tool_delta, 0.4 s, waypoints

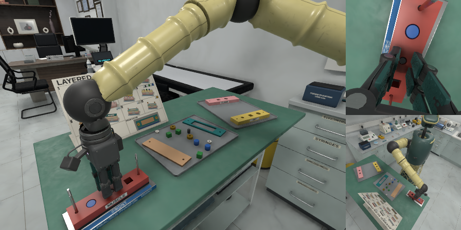R -172 361 334, 0 100 1, -69 -1 73, 21. Camera 431, -1 44 90, 100 2 0

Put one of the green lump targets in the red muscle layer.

R478509426500500501503
